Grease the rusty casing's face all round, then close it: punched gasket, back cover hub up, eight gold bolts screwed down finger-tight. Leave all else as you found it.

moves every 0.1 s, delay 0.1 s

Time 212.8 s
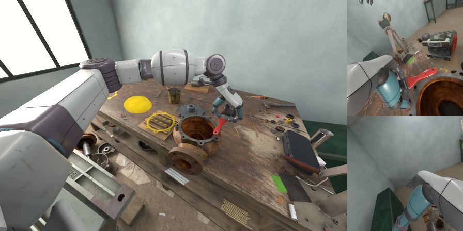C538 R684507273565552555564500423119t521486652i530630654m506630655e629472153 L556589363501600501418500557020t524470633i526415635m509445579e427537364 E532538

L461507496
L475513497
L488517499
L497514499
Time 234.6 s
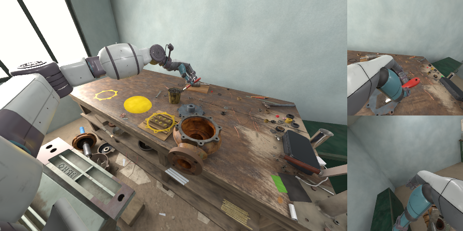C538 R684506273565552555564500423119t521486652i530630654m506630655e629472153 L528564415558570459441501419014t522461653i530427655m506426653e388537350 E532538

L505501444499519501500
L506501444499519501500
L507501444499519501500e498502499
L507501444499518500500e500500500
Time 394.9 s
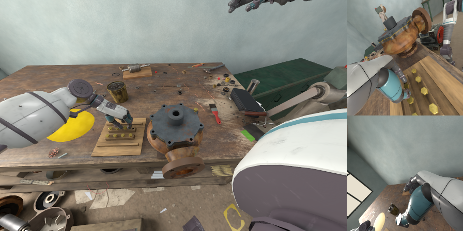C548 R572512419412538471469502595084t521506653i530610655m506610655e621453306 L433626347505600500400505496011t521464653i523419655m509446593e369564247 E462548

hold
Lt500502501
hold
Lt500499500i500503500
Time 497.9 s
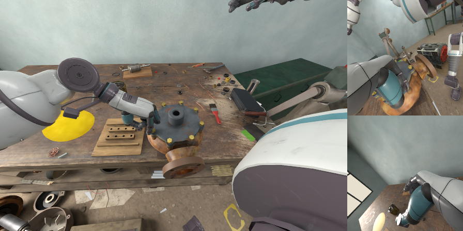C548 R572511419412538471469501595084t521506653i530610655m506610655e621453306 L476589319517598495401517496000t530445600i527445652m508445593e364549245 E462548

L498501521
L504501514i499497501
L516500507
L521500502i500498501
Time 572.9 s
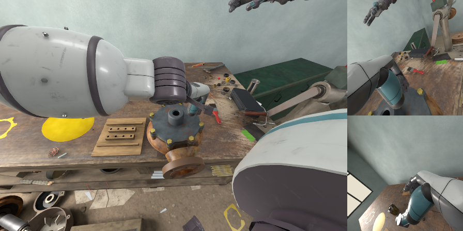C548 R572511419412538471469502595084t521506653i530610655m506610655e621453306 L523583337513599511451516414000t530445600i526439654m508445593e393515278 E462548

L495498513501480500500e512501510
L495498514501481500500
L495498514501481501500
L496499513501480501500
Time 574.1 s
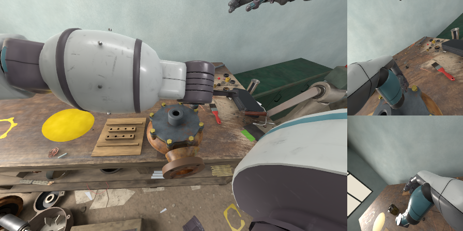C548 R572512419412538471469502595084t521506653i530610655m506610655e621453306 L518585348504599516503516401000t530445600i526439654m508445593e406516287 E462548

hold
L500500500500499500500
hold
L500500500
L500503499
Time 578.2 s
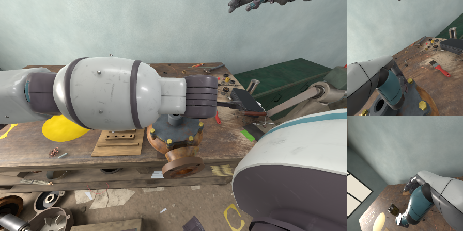C548 R572512419412538471469502595084t521506653i530610655m506610655e621453306 L519589343505598517504517402000t530446600i526441653m508445593e404532288 E462548

L509500509
L516500499i500501500e513497508
L520499497
L522500499
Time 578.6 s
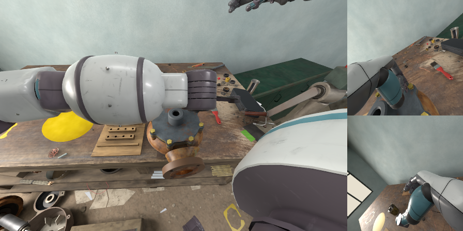C548 R572512419412538471469502595084t521506653i530610655m506610655e621453306 L522589347504598517504517401000t530446600i525435655m508445593e408532291 E462548

L521501501i501505499
L515500495i501509497
L507499483i501505499e503498502
L498500480i500501500e496497498
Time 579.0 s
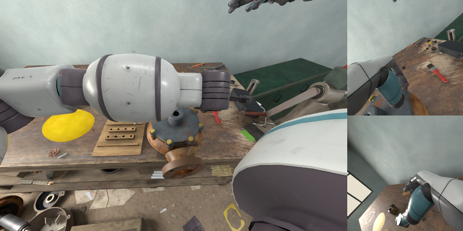C548 R572512419412538471469502595084t521506653i530610655m506610655e621454306 L529589346504599517504516401000t530446600i526441654m508445593e413533294 E462548

L490500491500500500500
L485500501
L481500503i500501500
L479501500
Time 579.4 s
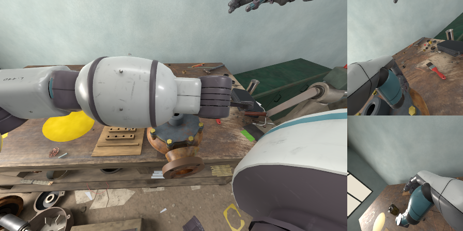C548 R572512419412538471469502595084t521506653i530610655m506610655e621454306 L525589342504598517504517401000t530446600i526444652m508445593e409532291 E462548

L480501498i499496501
L485501506i499494502e489498493
L492501519e497497498
L501500520i500498501
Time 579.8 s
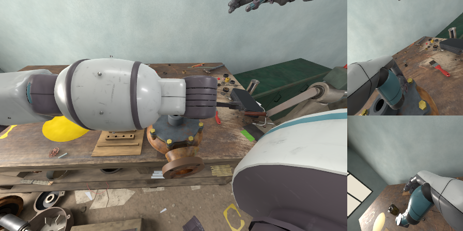C548 R572512419412538471469502595084t521506653i530610655m506610655e621454306 L519589343504598517504517401000t530446600i526441654m508445593e404532288 E462548

L509500509i500501500
L516500499i500501500
L521500497
L523500498
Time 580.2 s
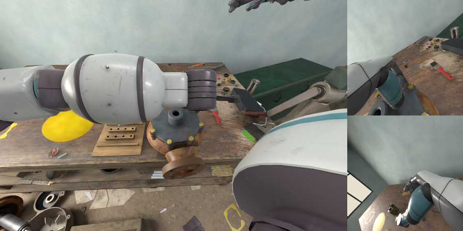C548 R572512419412538471469502595084t521506653i530610655m506610655e621453306 L522589347504599517504516401000t530446600i525435655m508445593e408532291 E462548

L521501500i501505499
L514500495e511497506
L507500483i501505499e504496502
L498499481i500502499
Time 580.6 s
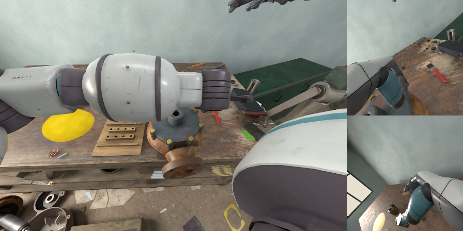C548 R572512419412538471469502595084t521506653i530610655m506610655e621453306 L529589346504599517504516401000t530446600i526439654m508445593e413531294 E462548

L491500491i500501500
L484500501
L480501503
L479500500i500501500
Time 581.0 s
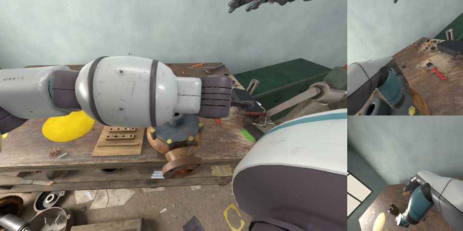C548 R572512419412538471469502595084t521506653i530610655m506610655e621454306 L525589342504598517504517401000t530445600i527444652m508445593e408532291 E462548

L480500498i499497501
L486500505i499496502e489497493
L493501518i499497501e497497498
L498500522i500499500
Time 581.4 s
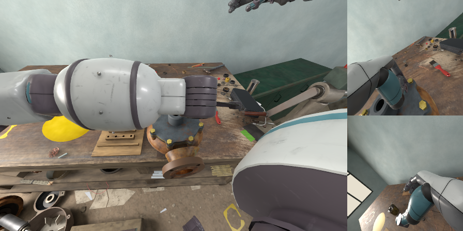C548 R572512419412538471469502595084t521506653i530610655m506610655e621453306 L519589343505598517504517401000t530446600i526441653m508445593e404532288 E462548

Li500501500
L501500503i500501500
L500500499
hold
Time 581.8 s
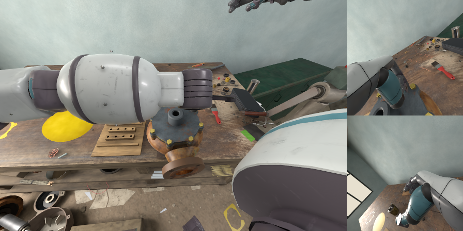C548 R572512419412538471469502595084t521506653i530610655m506610655e621453306 L518589348504599517504516401000t530445600i526440654m508445593e404532288 E462548

hold
hold
L506500498
L512500496
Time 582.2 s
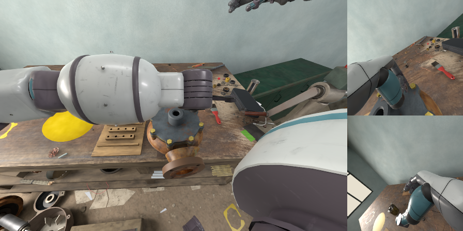C548 R572512419412538471469502595084t521506653i530610655m506610655e621453306 L518589348504599517504517401000t530446600i526440654m508445593e405532289 E462548

L519500496
L522500498
L523501500e519498511
L520502499
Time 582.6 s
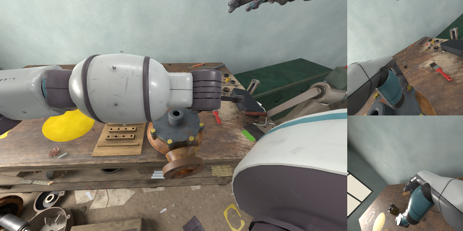C548 R572512419413539471469502595084t521506653i530610655m506610655e621453306 L525589347504598517504517401000t530445600i525435655m508445593e412532292 E462548

L511500489i501506498
L503500479i500502499
L494499485i500501500
L487500497i500499500
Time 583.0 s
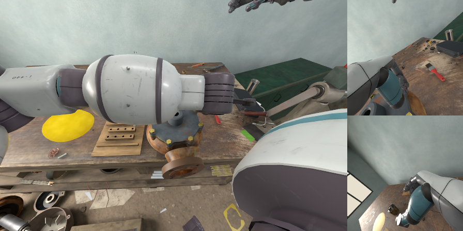C548 R572512419412538471469502595084t521506653i530610655m506610655e621454306 L529589342504598517504517401000t530446600i526441653m508445593e412533293 E462548

L482500503e484497491
L480501502i500499500e481497489
L480500499i500499501
L483500500
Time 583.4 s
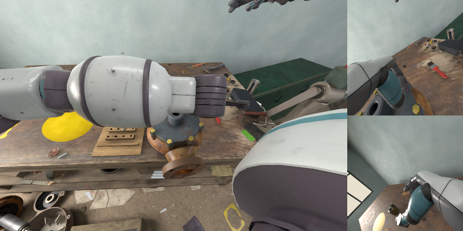C548 R572512419412538471469502595084t521506653i530610655m506610655e621453306 L522589342504598517504517401000t530445600i527445651m508445593e405531289 E462548

L489501511i499498501
L497501521i499499500
L505501516i500498501
L512500503i500499500e512497507
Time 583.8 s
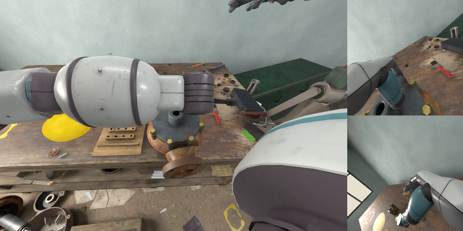C548 R572511419412538471469502595084t521506653i530610655m506610655e621453306 L519589347504599517504516401000t530446600i526442653m508445593e405532289 E462548

L518500497i500499501
L522499498i499500500
L523500499i500502500
L519501499i501505499
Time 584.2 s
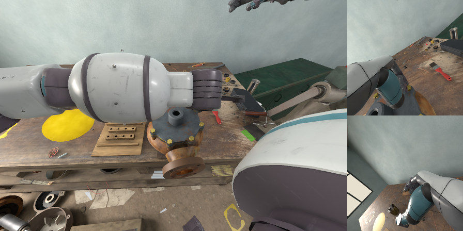C548 R572511419413538471469502595084t521506653i530610655m506610655e621453306 L525588347504599517504517401000t530445600i525434655m508445593e412532293 E462548

L510501490i501506498
L502500480e501497500
L494499484
L488499496
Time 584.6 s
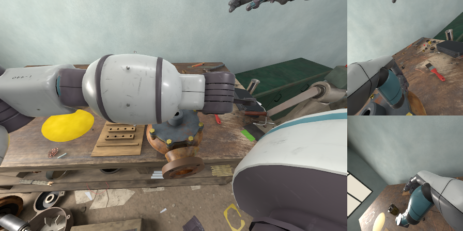C548 R572512419412538471469502595084t521506653i530610655m506610655e621453306 L529589342504598517504517401000t530445600i526441653m508445593e412531293 E462548

L482501503
L480501502
L479501500
L483500500i499495502
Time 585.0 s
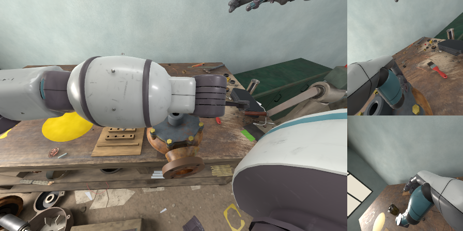C548 R572512419412538471469502595084t521506653i530610655m506610655e621453306 L522589342504598517504517401000t530445600i527445652m508445593e405532289 E462548

L489500511i499495502e493497495
L497500520e500497500
L505500516e506498504
L513501503e511501507
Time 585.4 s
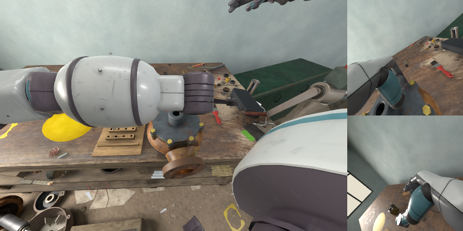C548 R572512419412538471469502595084t521506653i530610655m506610655e621453306 L518589347504599517504516401000t530445600i526440654m508445593e405532289 E462548

L518500497e517500510
L522500498i500502499e518500511
L522501500i501503499
L519501499i501504499
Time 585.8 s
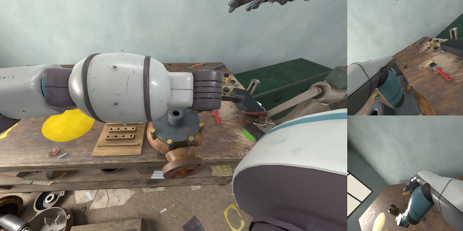C548 R572512419412538471469502595084t521506653i530610655m506610655e621453306 L525589347504598517504517401000t530445600i525435655m508445593e412532293 E462548

L510501489i500502500
L502499480i500503499
L494499485
L488500496
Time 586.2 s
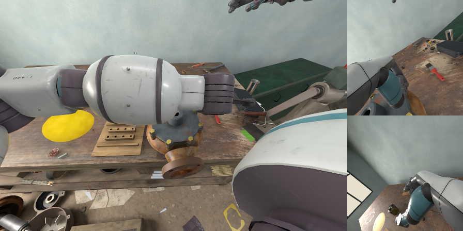C548 R572512419412538471469502595084t521506653i530610655m506610655e621454306 L528589342504599517504517401000t530445600i526440654m508445593e412533293 E462548

L482500503e484497491
L480500502e481496489
L479500500e482497489
L483501500i499495502
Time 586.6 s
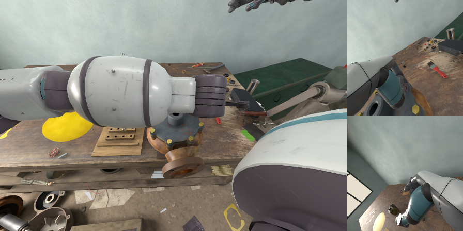C548 R572512419412538471469502595084t521506653i530610655m506610655e621453306 L522589342504598517504517401000t530445600i527445652m508445593e406531289 E462548

L489501510i499495502
L497501520
L505501516
L512501504i500501500
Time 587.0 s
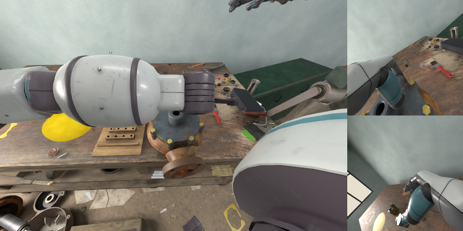C548 R572511419412538471469502595084t521506653i530610655m506610655e621453306 L519589347504599517504516401000t530445600i526439654m508445593e405532289 E462548

L518499497e515497509
L522499497
L522500500i501504499
L518502499i501508498
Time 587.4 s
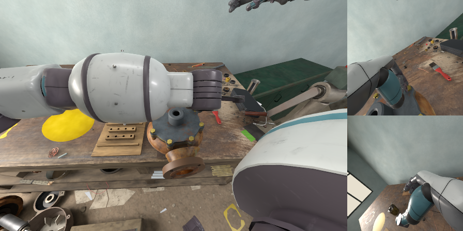C548 R572511419413539471469502595084t521506653i530610655m506610655e621453306 L525589347504598517504517401000t530445600i525435655m508445593e412532293 E462548

L510501490i501505498
L503500480
L494499485i500499500e495497497
L488499496e489496494
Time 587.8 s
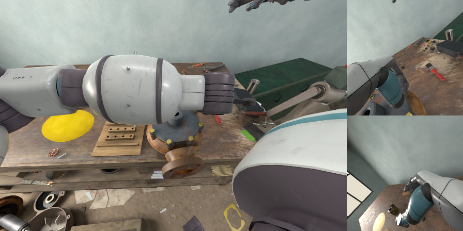C548 R572512419412538471469502595084t521506653i530610655m506610655e621453306 L529589342504599517504517401000t530445600i526441653m508445593e412532293 E462548

L482500503e485497491
L480501501
L479501499i499495502
L483501500i499494503
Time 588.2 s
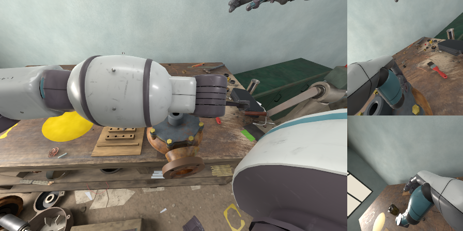C548 R572511419412538471469502595084t521506653i530610655m506610655e621453306 L522589342504598517504517401000t530445600i527444652m508445593e405532289 E462548

L489501511
L496501521i500501500
L499500519e502498501
hold
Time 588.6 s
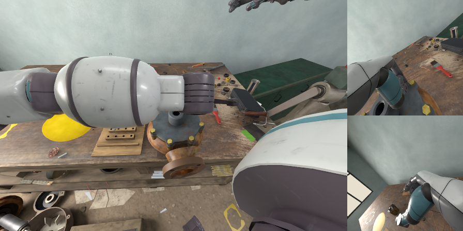C548 R572511419412538471469502595084t521506653i530610655m506610655e621453306 L518589347504599517504516401000t530445600i526439654m508445593e404532288 E462548

hold
hold
hold
hold
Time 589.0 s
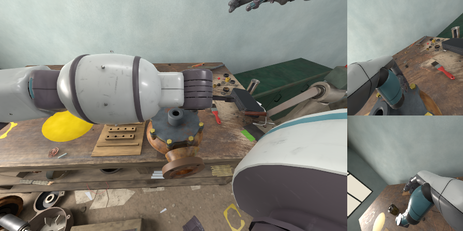C548 R572511419412538471469502595084t521506653i530610655m506610655e621453306 L518589348504599517504517401000t530445600i526440654m508445593e404532288 E462548

L506500498
L512500495
L519500496
L522500499
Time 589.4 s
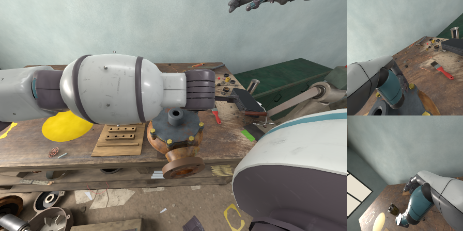C548 R572512419412538471469502595084t521506653i530610655m506610655e621453306 L521589347504598517504517401000t530445600i525437655m508445593e407532290 E462548

L523501501e519499511
L519502499
L511501490i501506498
L503500480i500502499
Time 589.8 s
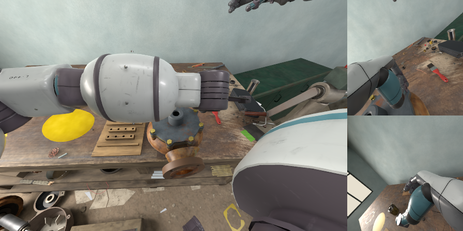C548 R572512419412538471469502595084t521506653i530610655m506610655e621454306 L528590347504599517504516401000t530445600i526440654m508445593e413533294 E462548

L494499485
L487499497i500499501
L482500503i500500501e483497491
L480500501i500499500e481496489
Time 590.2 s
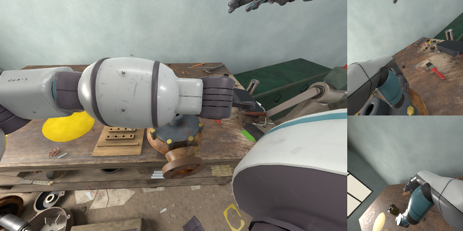C548 R572512419412538471469502595084t521506653i530610655m506610655e621454306 L526589343504598517504517401000t530445600i526442653m508445593e410533292 E462548

L479501499i499498501e480497488
L483501500i499495502
L489501511i499495502
L497501520i500499501
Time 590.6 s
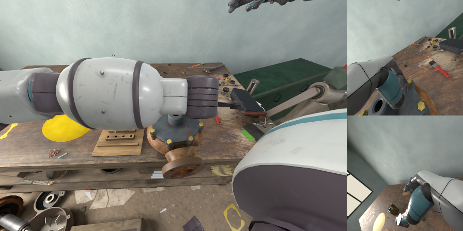C548 R572512419412538471469502595084t521506653i530610655m506610655e621454306 L519590342505598517504517401000t530445600i526441653m508445593e404532288 E462548

L505500516
L512500504
L518499497
L522500497e520498512
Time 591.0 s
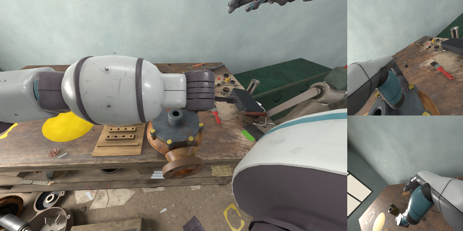C548 R572512419412538471469502595084t521506653i530610655m506610655e621454306 L521589347504599516504516401000t530446600i526438654m508445593e407533290 E462548

L522501499i501505499
L519502499i501506498
L511500490i501506498
L503500480i500501500
